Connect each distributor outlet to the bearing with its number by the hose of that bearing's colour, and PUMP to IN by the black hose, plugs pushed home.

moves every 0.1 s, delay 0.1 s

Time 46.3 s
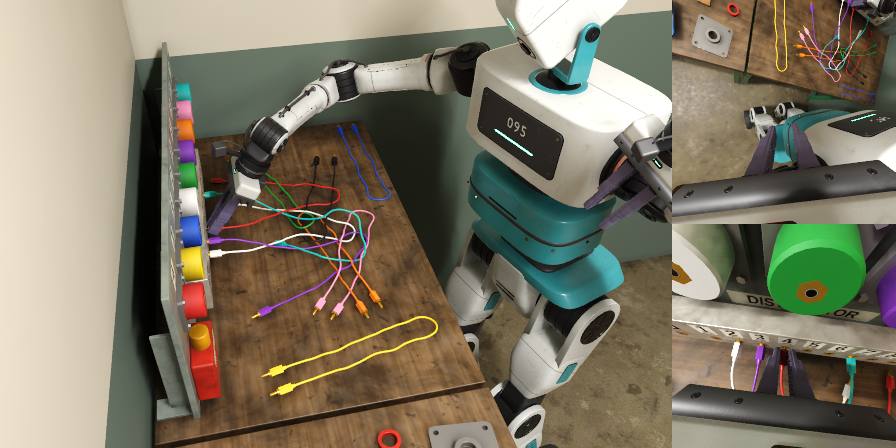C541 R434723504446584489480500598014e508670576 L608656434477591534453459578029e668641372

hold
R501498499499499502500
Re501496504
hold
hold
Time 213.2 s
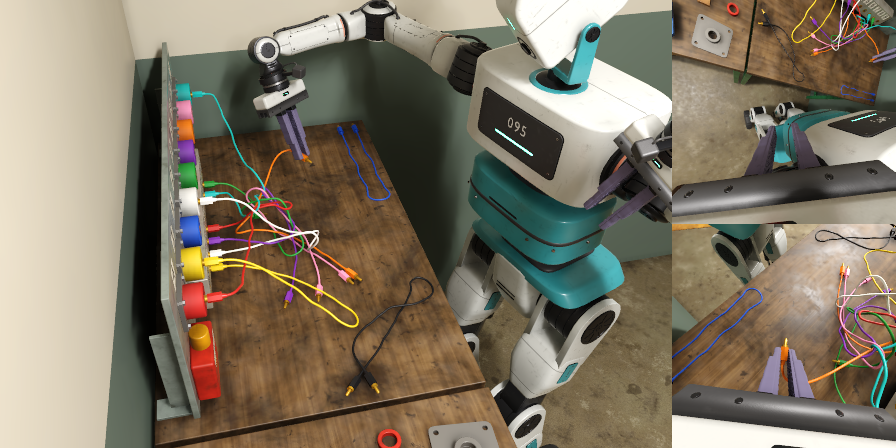C541 R483713560530591470429500430013e532648611 L608656434477591534453459578029e668641372

R494498502499527500500
R494498502499528500500
R494498503499528500500
R493499503499527499500
R492499502498527500500e520510508
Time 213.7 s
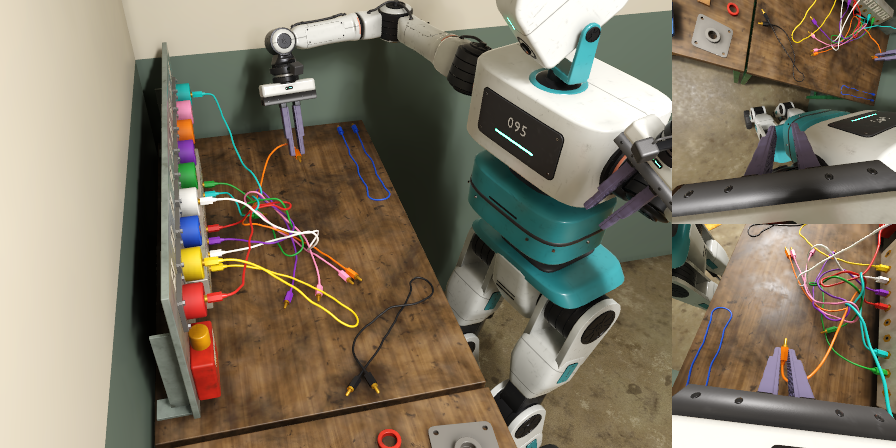C541 R480712561511590457403500475013e543652617 L608656434477591534453459578029e668641372

R491499502498528500500e520511508
R491500502498528500500e520510507
R491501502499527500500
R490500502499527501500
R489501502499528500500
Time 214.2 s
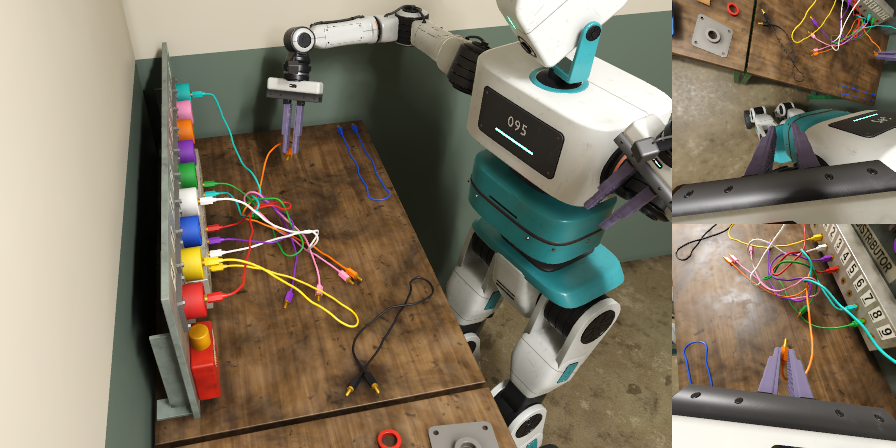C541 R475712562487588455403499526013e553656621 L608656434477591534453459578029e668640372

R488501501498528500500
R487502501498527501500
R486502501499527502500e504501501
R484503500499528501500e499501500
R482504499498528501500
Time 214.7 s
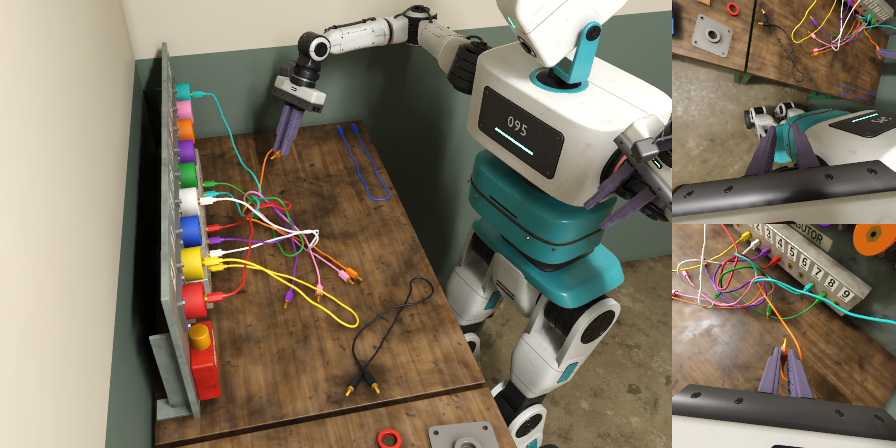C541 R469713563465587466429499570013e558657622 L608656434477591534453459578029e668640372

R478506499499528502500
R473509498499527502500
R463511494499522501500
R455513491499517501500
R454513490500510501500
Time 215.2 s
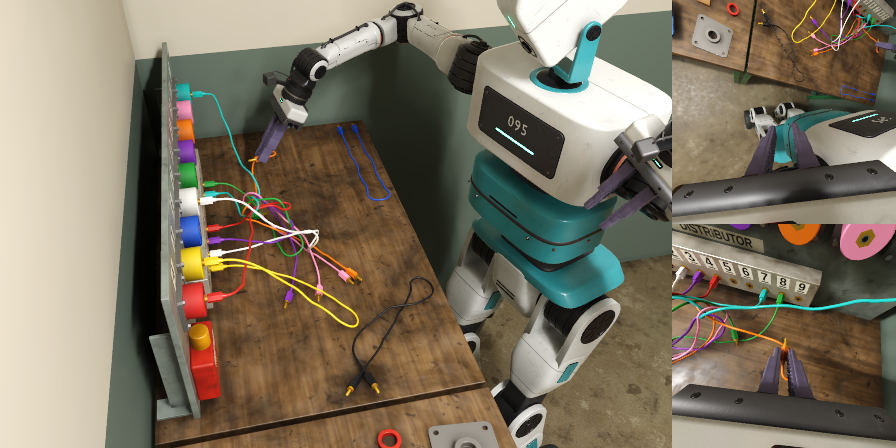C541 R454717562450585485470500595013e546653619 L608656434477591534453459578029e668640372

R459512491500504500500
R469509493
R481505496
R492502499
R498500500
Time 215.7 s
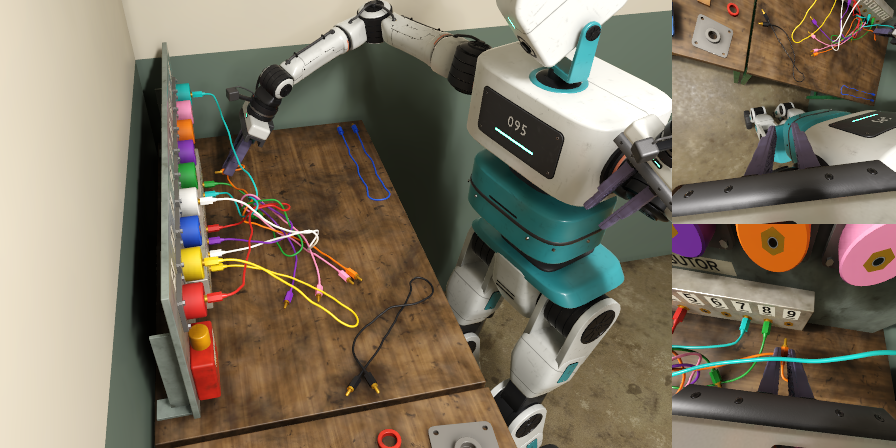C541 R435723558449585489479500598013e529648608 L608656434477591534453459578029e668640372

hold
R500500500
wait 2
R492501499500501500500
R484502498
R485502497
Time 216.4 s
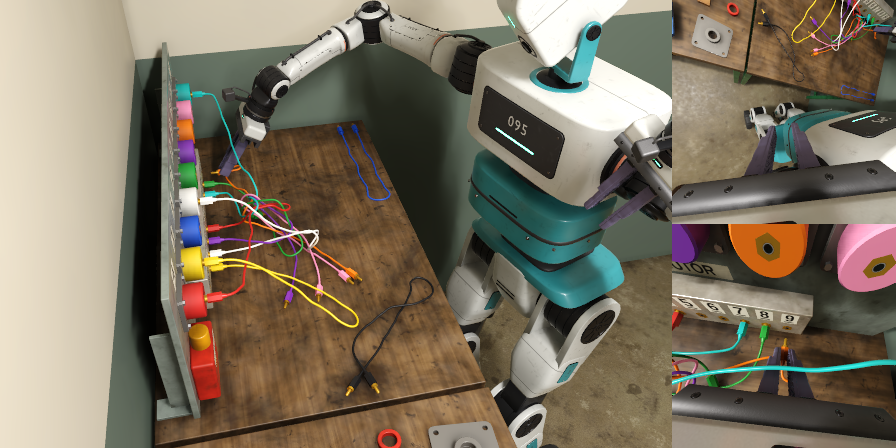C541 R433723557449585489480500598013e528647607 L608656434477591534453459578029e668640372

R489501498
R492499499
R492499498500500501500
R491500498
R492500498
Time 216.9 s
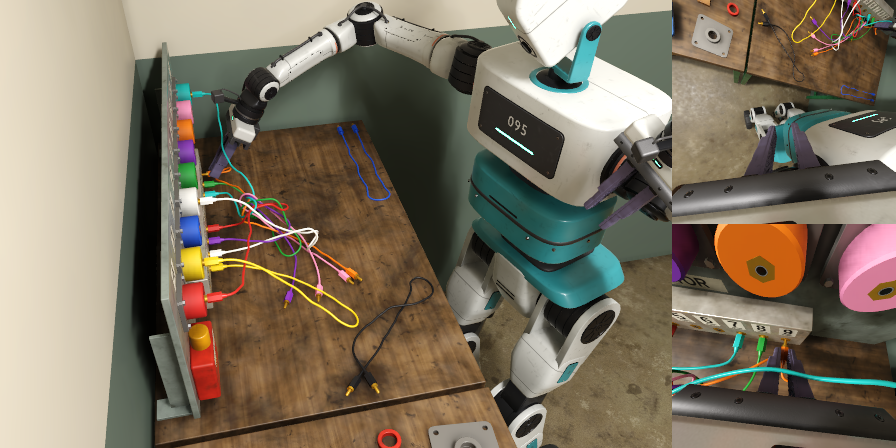C541 R427723556449585489479500598013e523647603 L608656434477591534453459578029e668640372

R493500499
R494500499
hold
hold
R490499498
R484499497e491496489
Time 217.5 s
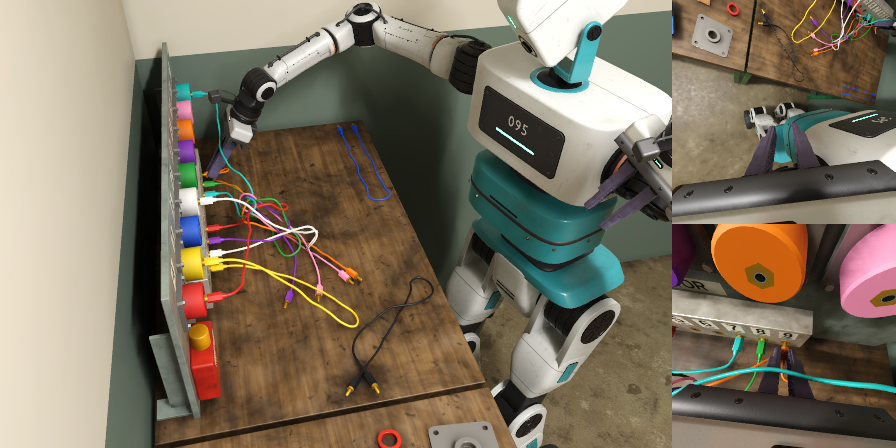C541 R426723556449585490480500598013e522647602 L608656434477591534453459578029e668640372

R480499496e489494487
R478499496e489498488
R479498496
R478498496
hold
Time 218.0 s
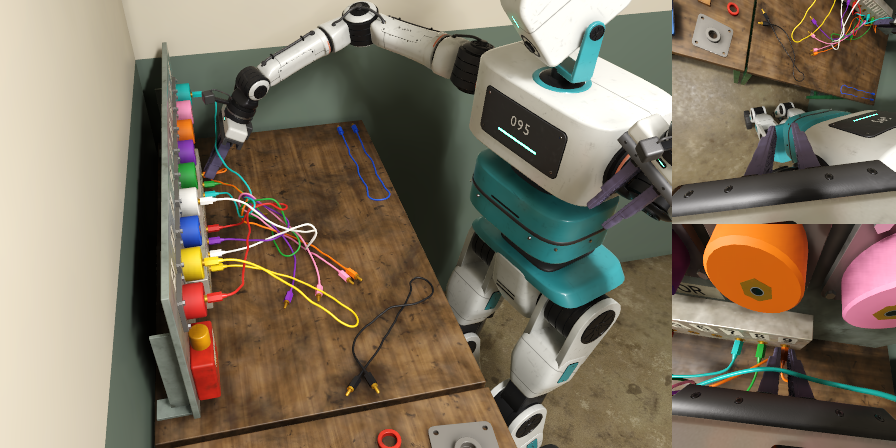C541 R425723556452587490479499598013e519645598 L609656434477591534453459578029e668640372

hold
R486499498
R494499499
R498499500
R500499500499500503516
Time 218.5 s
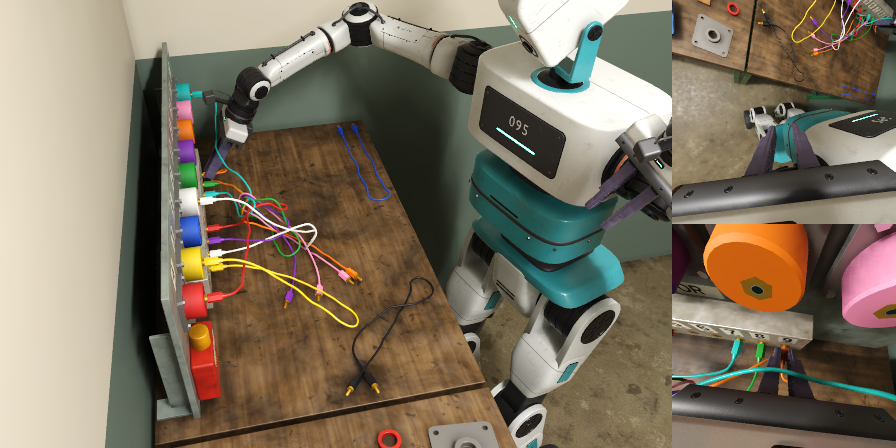C541 R425723556451587490480499598012e520646599 L608656434477591534453459578029e668640372

hold
hold
R500499500
hold
hold
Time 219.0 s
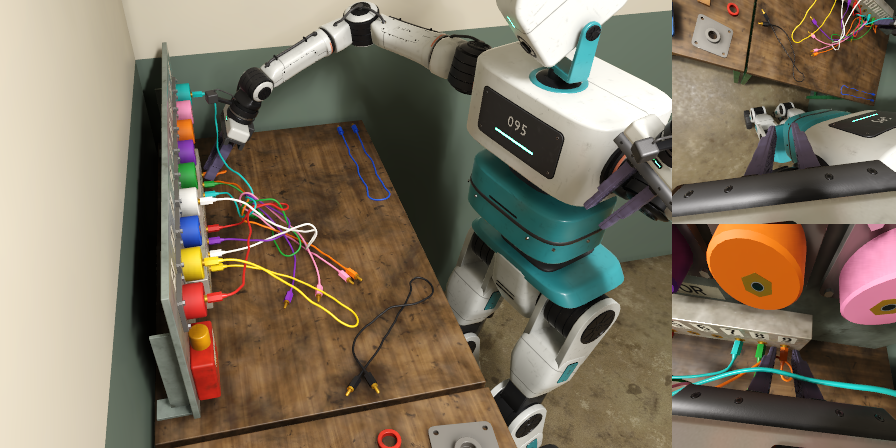C541 R425723556449585490480500598028e521646601 L608656434477591534453459578029e668640372

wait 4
R500501500
hold
hold
hold
R505492500
R512483502
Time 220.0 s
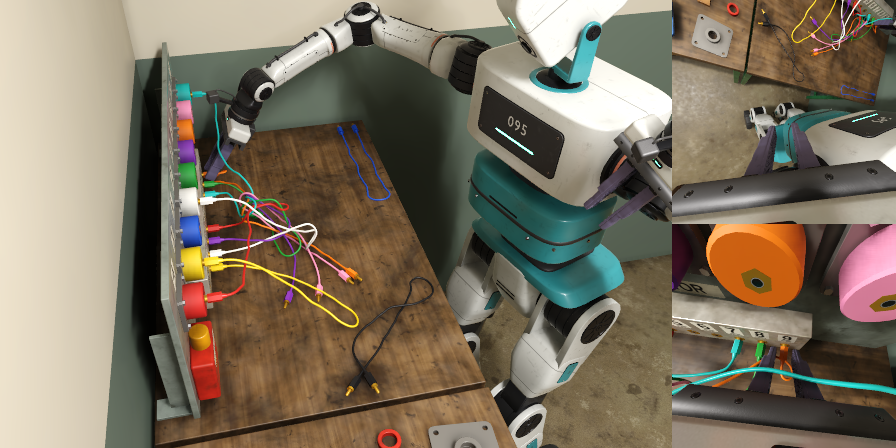C541 R425723556449585490480500598028e521646601 L608656434477591534453459578029e668640372

R526478505500499501500
R540479508500499503500
R548485509499499504500
R552492508498498505500
R554498504498498505500e552521526
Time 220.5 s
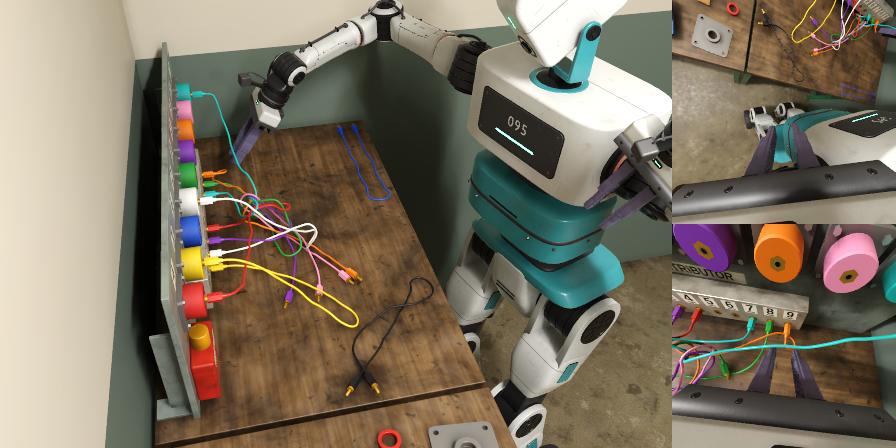C541 R444713559445582488478499598028e536649613 L608656434477591534453459578029e668640372

R554500500499498506500e552521521
R553503492498496506500e550518515
R551506484498495506500e544513510
R544510473498495507500e528507505
R535514464498495506500e507503501
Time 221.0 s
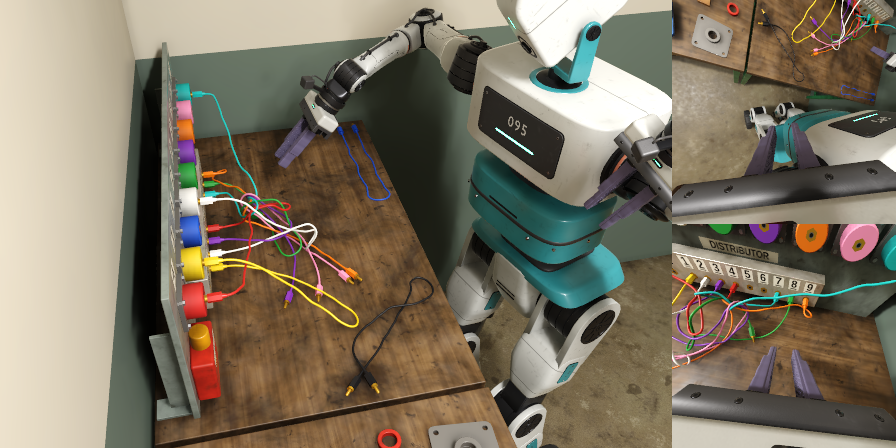C541 R472714555436574482472499596028e563659623 L608656434477591534453459578029e668640372

R514517459498496504500e472492495
R494519460499496502500e444480487
R485517470e445479484
R486510482e465489487
R492503492e484495494
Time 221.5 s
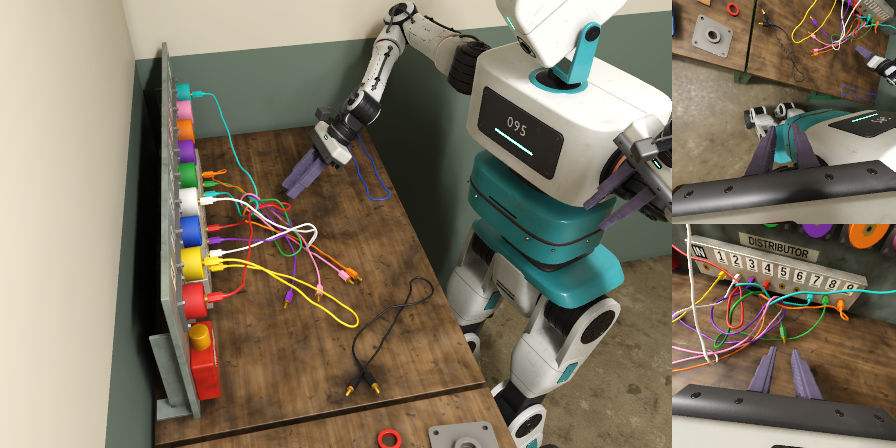C541 R473723535433570477466499594028e545653618 L608656434477591534453459578029e668640372

hold
hold
hold
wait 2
R494502501500494500497
R488504502500489499500
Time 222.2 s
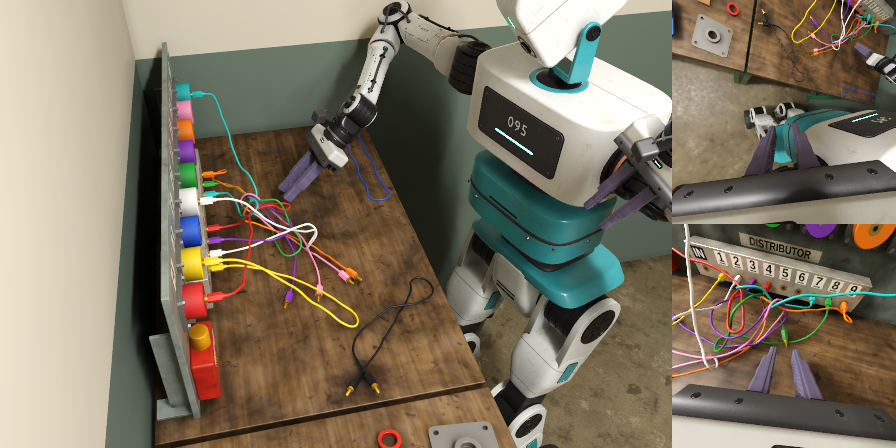C541 R473723535433570476466499594028e544652618 L608656434477591534453459578029e668640372

R482506501500484499500
R478508498500482500500
R477510493500486501500
R479512488500491501500
R481514486500495500500
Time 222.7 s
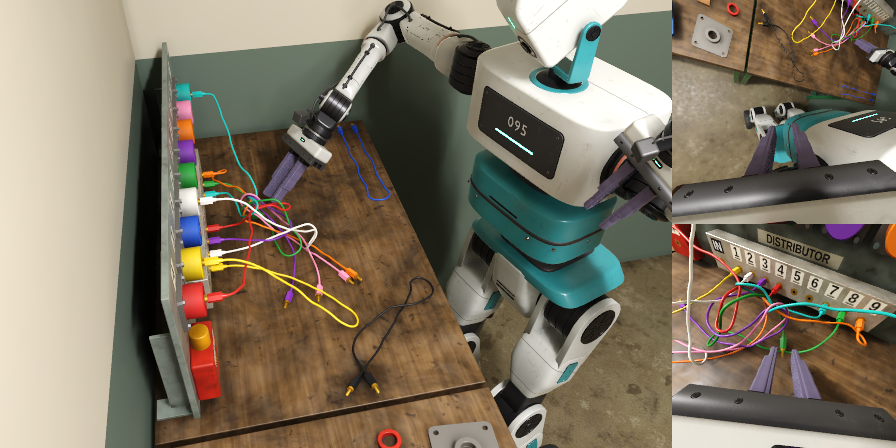C541 R463727534442571460443500582025e544651617 L608656434477591534453459578029e668640372

R484514487500497500500
R489511491
R493507494500500500475
hold
hold
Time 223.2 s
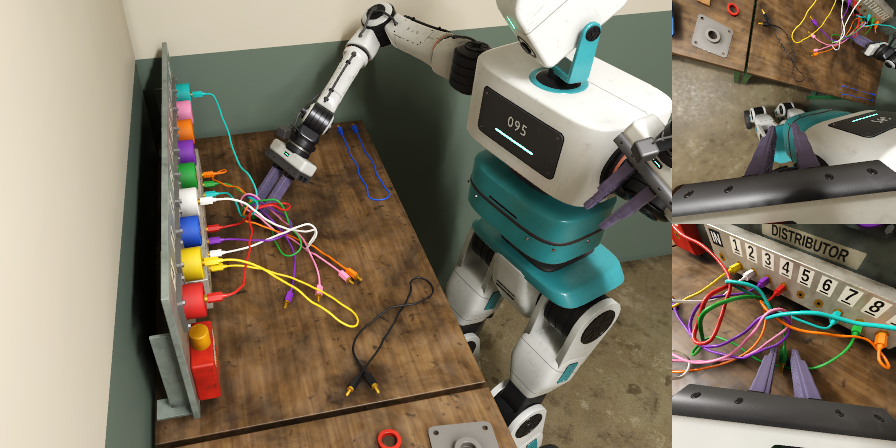C541 R456734528444571457438500579025e533651611 L608656434477591534453459578029e668640372

hold
R500500500
hold
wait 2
R503498504501499500500
R508495509501498499500
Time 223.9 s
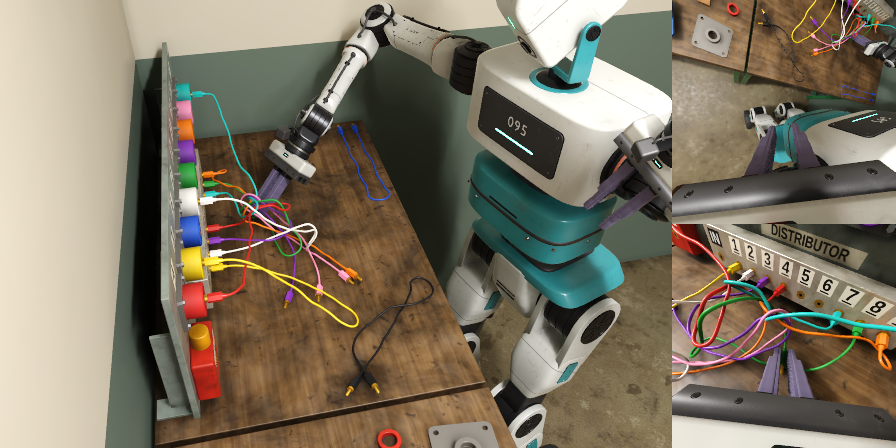C541 R455734528444571457439500579012e532651611 L608656434477591534453459578029e668640372

R515493516502496497500
R519492520503494496500
R521494524504492496500
R521496526505490495500
R519499527505489495500
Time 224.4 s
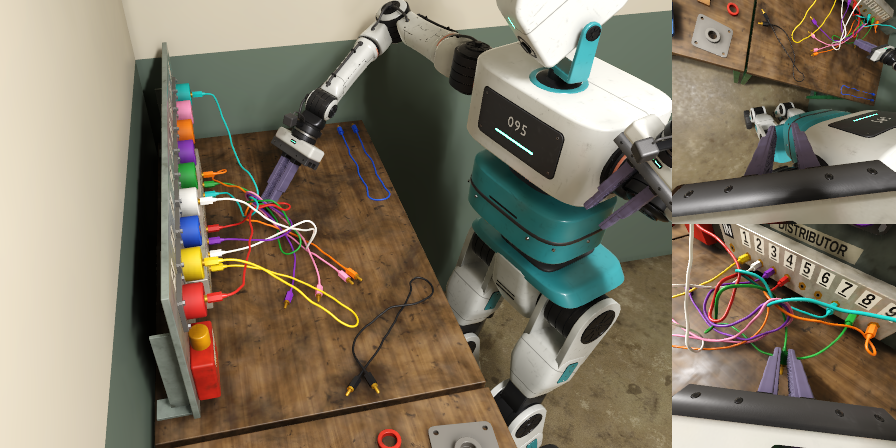C541 R463730537451575456432499573012e544651618 L608656434477591534453459578029e668640372

R518500528505489495500e522504508
R517501529505489496500
R516502529505490496500
R516503530505491496500
R515503530505491497500
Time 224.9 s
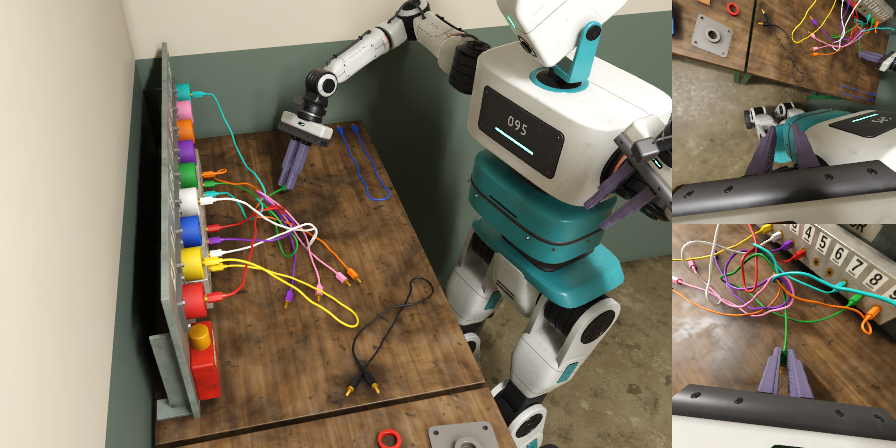C541 R473730553467583455419500559012e556652622 L608656434477591534453459578029e668640372

R514503528505492497500
R512503526505494497500
R508503519503496498500
R505502512502497499500
R502501505
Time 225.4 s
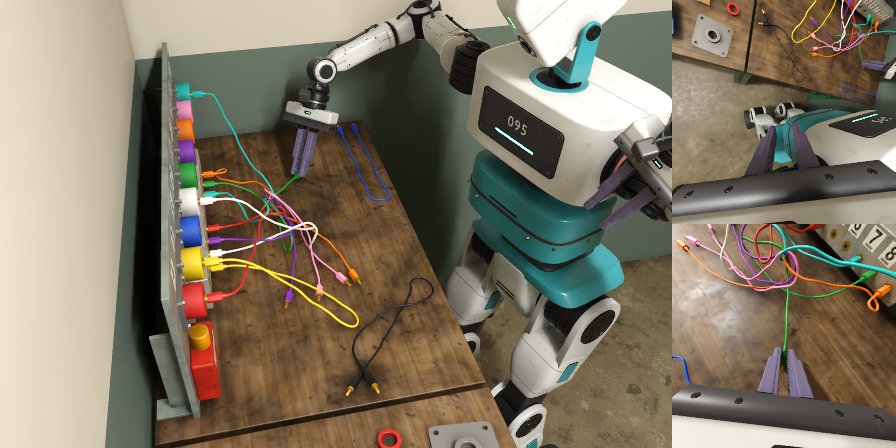C541 R480732566477588458412500548012e562652624 L608656434477591534453459578029e668640372

R500500502501500500500
R500500500
hold
hold
hold
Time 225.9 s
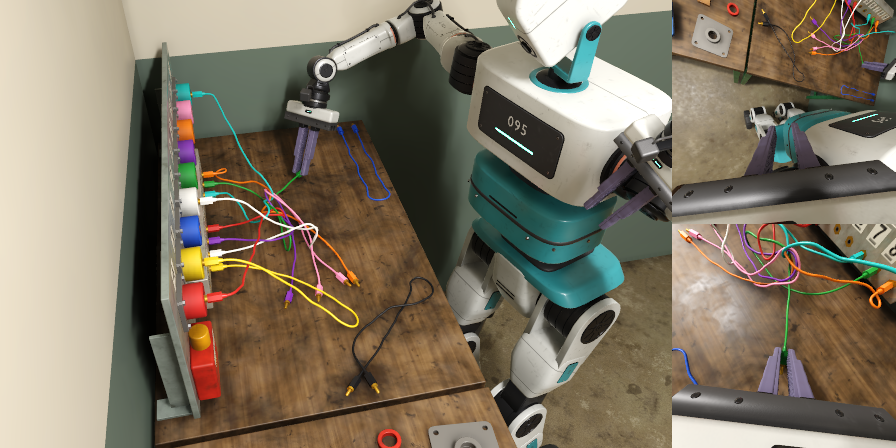C541 R481732568478588459412500547012e562652624 L608656434477591534453459578029e668640372

R499502498
R497504495
R495506491
R494508490
R496507492
R498505496500500500516
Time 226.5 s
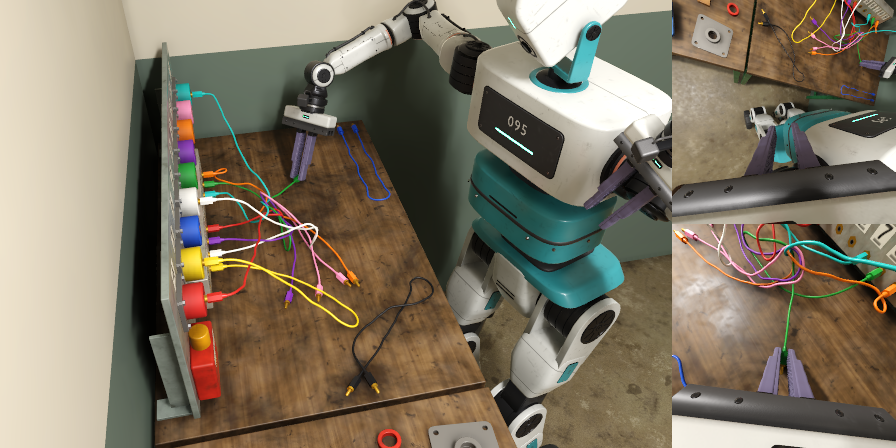C541 R479735564478588459412500547012e558652623 L608656434477591534453459578029e668640372

R499503498
hold
hold
hold
hold
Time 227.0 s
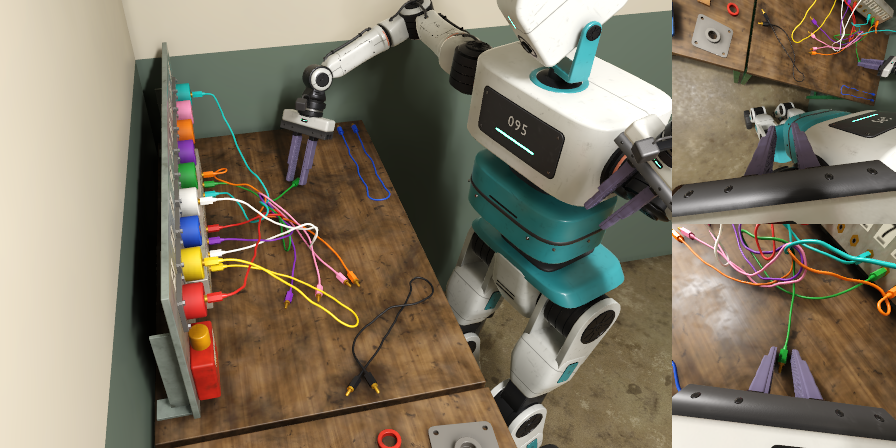C541 R478736563478589459412500547028e557652622 L608656434477591534453459578029e668640372

hold
hold
hold
R500489500e507504502
R502477499
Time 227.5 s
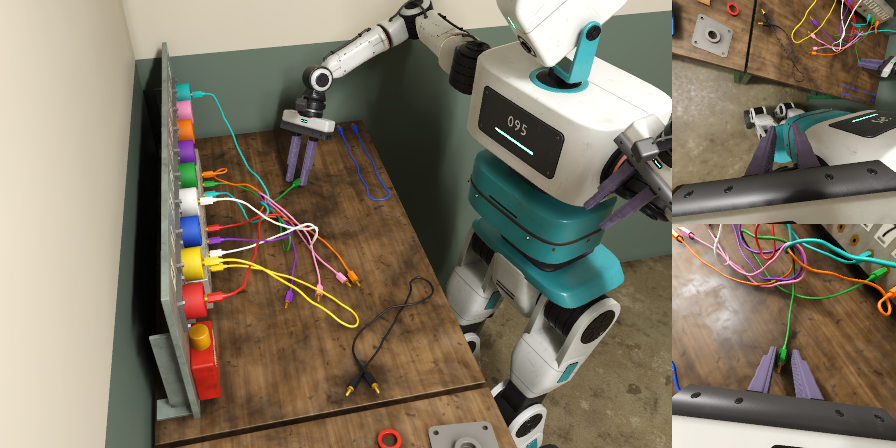C541 R478736563478588459412500547028e557652622 L608656434477591534453459578029e668640372

R508463495500499500500
R515454488501498499500
R523456478502497499500
R529464468502495499500
R529474457501494499500e492502498
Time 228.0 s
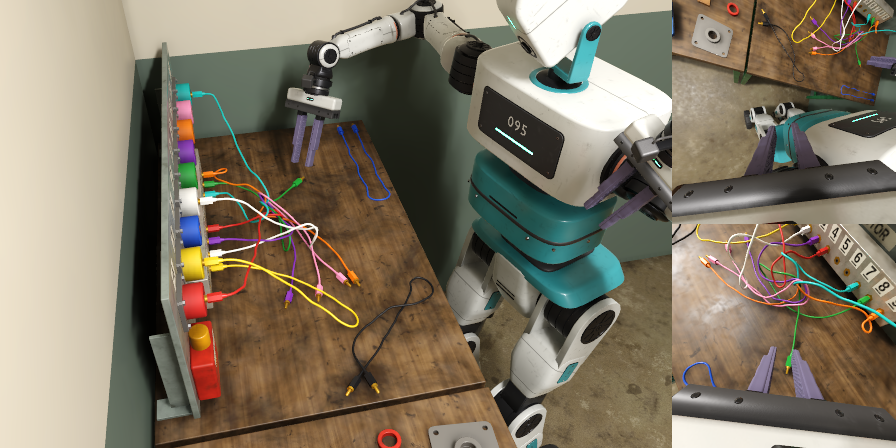C541 R484717558479589460411499545028e563652624 L608656434477591534453459578029e668640372

R526483449500493499500
R522490445500492499500
R520495443500491499500
R516498442500492500500
R513500441499492500500
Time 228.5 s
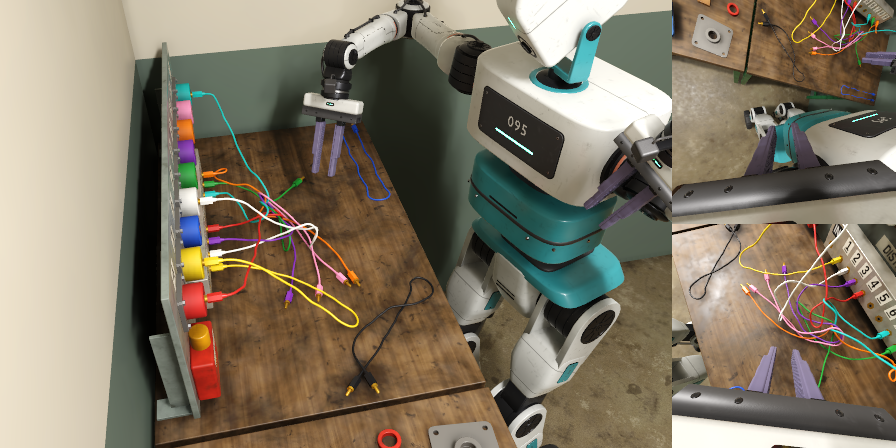C541 R497708531485590459405499532028e550650620 L608656434477591534453459578029e668640372

R508503441498491500500
R503507441498491500500
R498512442498492500500
R493517444498493500500e458497455
R490526451498494500500e466499458
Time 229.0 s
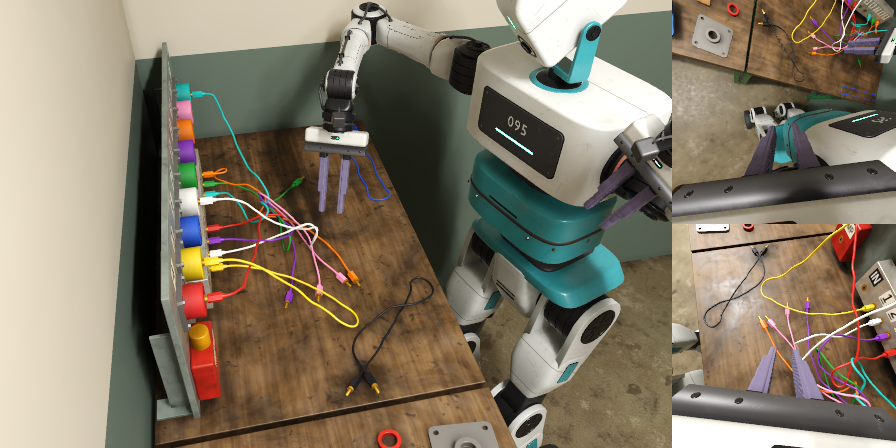C541 R501711499492590456402500517028e522648602 L608656434477591534453459578029e668640372

R489531459498494501500e473505462
R491529473
R493521485499498501500
R496511495
hold
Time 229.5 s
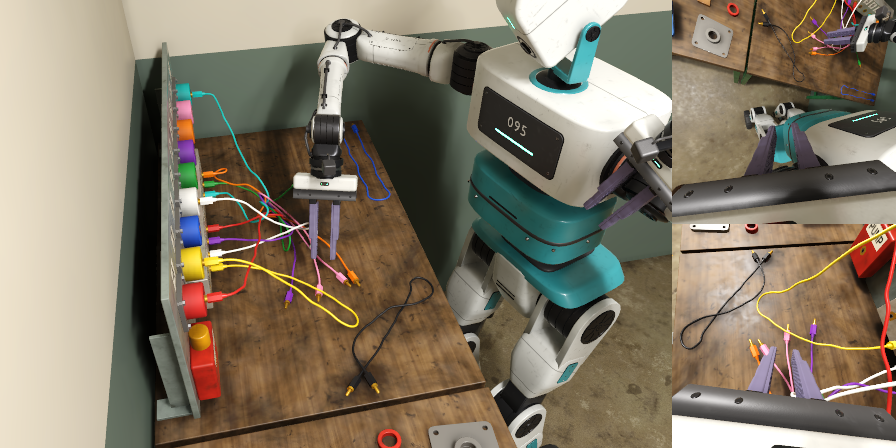C541 R497724480496589454400500508028e509650584 L608656434477591534453459578029e668640372

hold
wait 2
R500500500
hold
R499503499
R498509498500498500500
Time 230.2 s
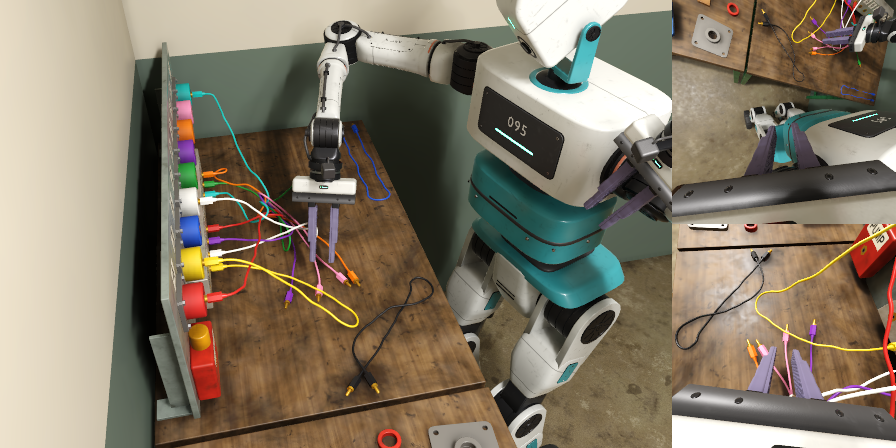C541 R496725480496588454400499508028e509650584 L608656434477591534453459578029e668640372

R497516494500496500500
R496522489500496500500
R497521484500497500500
R499515480
R499508480
